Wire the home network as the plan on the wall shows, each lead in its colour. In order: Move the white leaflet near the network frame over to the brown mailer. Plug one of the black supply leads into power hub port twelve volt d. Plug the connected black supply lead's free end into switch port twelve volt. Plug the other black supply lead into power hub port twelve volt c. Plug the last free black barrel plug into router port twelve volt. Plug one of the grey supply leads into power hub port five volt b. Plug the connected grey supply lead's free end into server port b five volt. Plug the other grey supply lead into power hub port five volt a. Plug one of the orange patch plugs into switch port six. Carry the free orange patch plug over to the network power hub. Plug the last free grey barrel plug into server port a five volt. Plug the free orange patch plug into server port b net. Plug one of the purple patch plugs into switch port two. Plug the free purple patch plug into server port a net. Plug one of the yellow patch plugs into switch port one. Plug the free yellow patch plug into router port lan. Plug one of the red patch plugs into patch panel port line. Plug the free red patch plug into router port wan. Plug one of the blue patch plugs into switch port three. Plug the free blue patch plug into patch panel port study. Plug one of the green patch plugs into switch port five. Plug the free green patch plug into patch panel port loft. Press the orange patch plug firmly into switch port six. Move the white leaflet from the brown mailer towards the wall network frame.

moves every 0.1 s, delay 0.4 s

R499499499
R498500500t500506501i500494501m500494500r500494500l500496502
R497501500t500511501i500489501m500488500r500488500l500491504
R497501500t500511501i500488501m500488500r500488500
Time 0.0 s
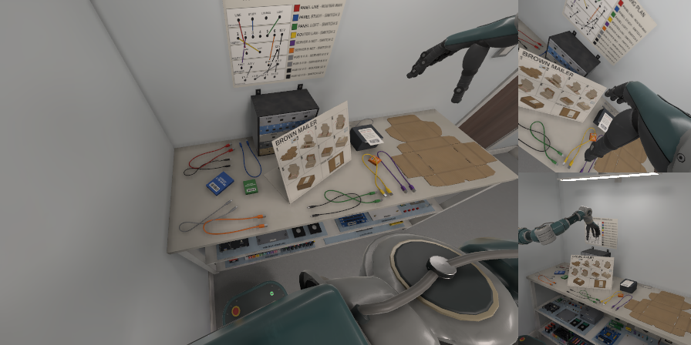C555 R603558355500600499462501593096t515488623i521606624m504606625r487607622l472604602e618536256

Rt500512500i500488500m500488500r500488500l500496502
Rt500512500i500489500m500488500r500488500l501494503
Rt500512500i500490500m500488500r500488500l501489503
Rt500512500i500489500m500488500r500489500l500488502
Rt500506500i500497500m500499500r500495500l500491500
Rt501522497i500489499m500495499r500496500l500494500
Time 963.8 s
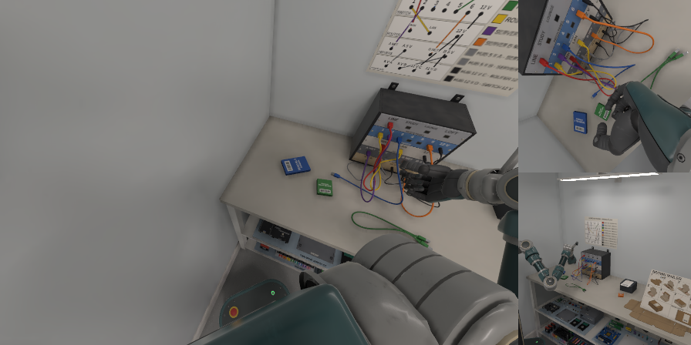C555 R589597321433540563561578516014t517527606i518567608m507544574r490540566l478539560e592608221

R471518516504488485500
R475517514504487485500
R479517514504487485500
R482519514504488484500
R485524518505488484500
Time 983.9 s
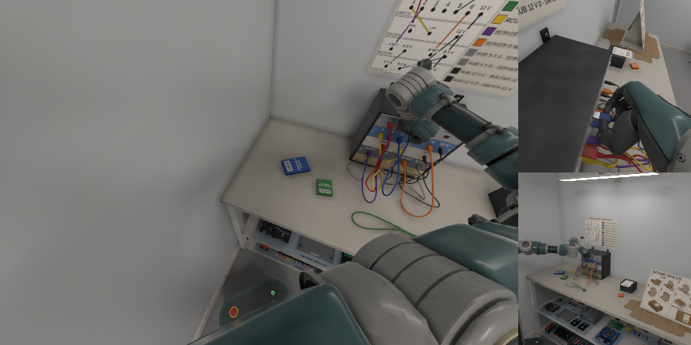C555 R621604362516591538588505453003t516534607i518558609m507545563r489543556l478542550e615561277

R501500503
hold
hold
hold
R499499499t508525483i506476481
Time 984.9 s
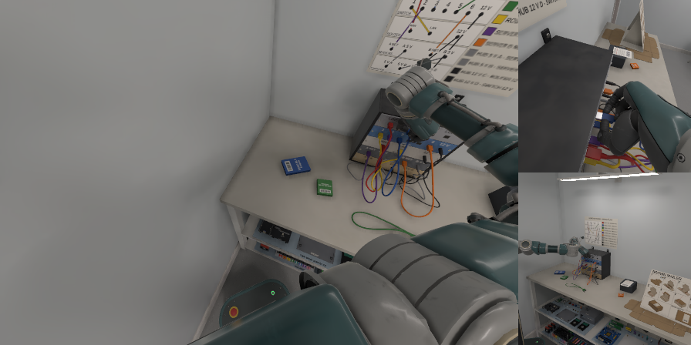C555 R622604363516591538588504452002t515534607i518558609m507545563r489543556l478542550e615559278

Rt501515492i503486491m500501499
R499499498t501510495i502490494r500501499
hold
Rt500510495i502491494
Rm500500501r500499500
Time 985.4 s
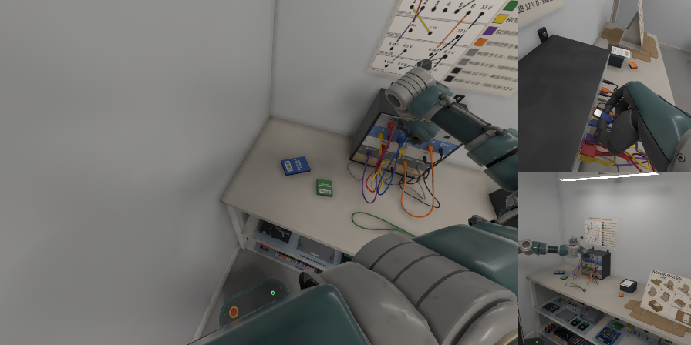C555 R620604361516591538588504452003t520533607i518557609m507545563r489543556l478542550e615561276

hold
hold
hold
hold
hold
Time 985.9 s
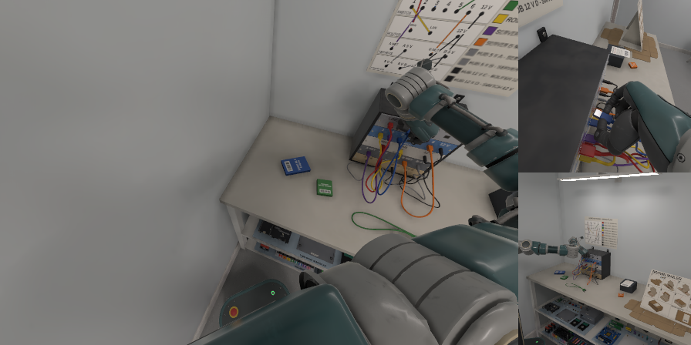C555 R620604361516591538588504452003t520533607i519557609m507546562r490543555l478542550e615561276

R500499498500496500500
R500499498500491501500e502507491
R500499498500488501500
R500499498500489501500
R499499499500493501500
R499499499
hold
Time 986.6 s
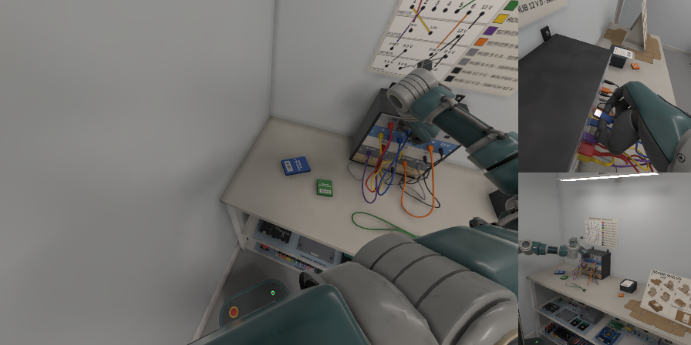C555 R620604361513591539590505457003t519533607i519557609m507546563r490543555l478542550e615563274

hold
hold
hold
hold
hold
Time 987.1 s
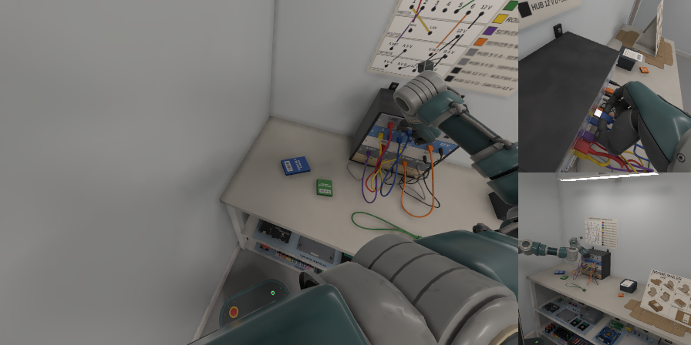C555 R620604361508592540594506467003t519533607i519557609m507546563r490543555l478542550e616566271

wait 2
R499499500
R499499501
R500499502
R500499502
R500499502
R500499502
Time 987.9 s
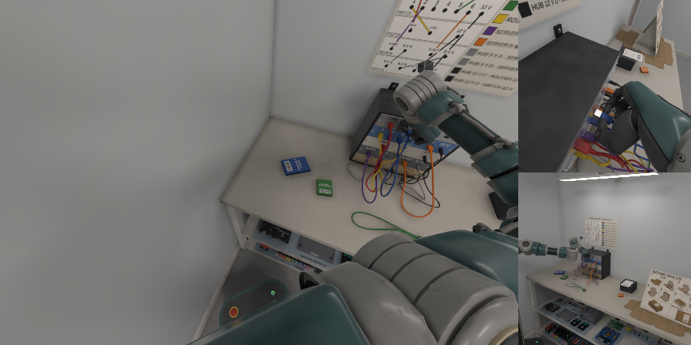C555 R620604361508591540594506467003t519533607i519557609m507546563r490543555l478542550e616566271

R501499502500501500500t501511494i502488493
R501499503500502500500t501513493i502487492
Rt501515492i503485491
Rt502517491i502483489
Rt503518490i500482487
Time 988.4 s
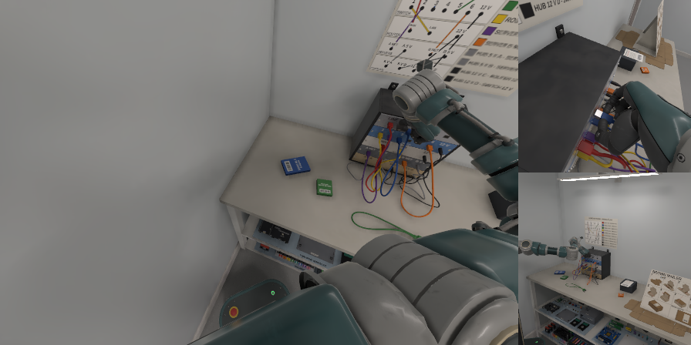C555 R620604362508592539594506467003t518533607i519557609m507546563r490543555l478542550e616565273

Rt505518489i503480486
hold
hold
hold
hold
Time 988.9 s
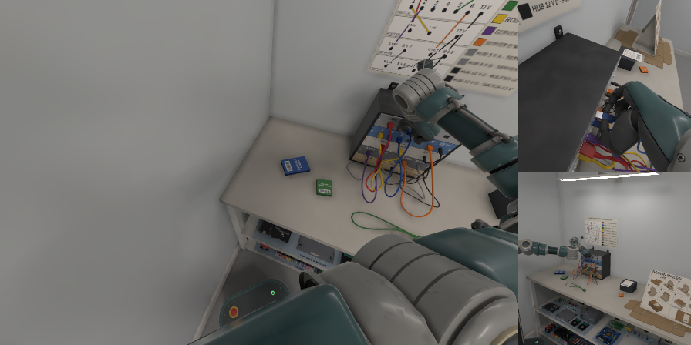C555 R621604363509592539593506465003t516534606i519558609m507546563r490543555l478542550e616564274

hold
hold
hold
hold
hold
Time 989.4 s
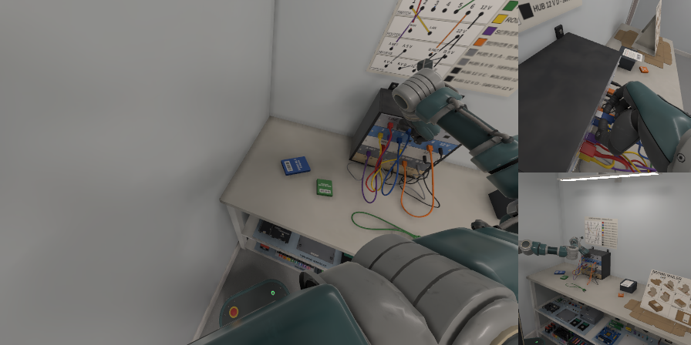C555 R621604363509592539594506465003t518534607i518558609m507546563r490543555l478542550e616564274

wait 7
R499498500500500499500
R499498500499500497500
R499499500498500496500
R500499500498500496500
R500499500498500496500
